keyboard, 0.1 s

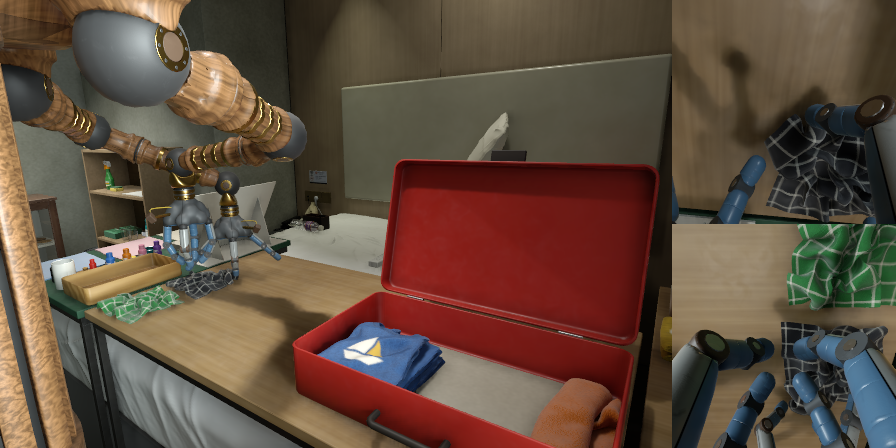R -443 373 1214, 0 100 -1, -12 0 99, 35, tips 0 -27 179, 27 0 179, 0 27 179, -27 0 179. L -359 459 1373, 0 100 -1, 27 0 -96, 64, tips 0 42 179, 146 0 157, 0 -42 179, -146 0 157. Base. Camera 502, -1 23 97, 100 4 0

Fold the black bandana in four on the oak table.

L> f6
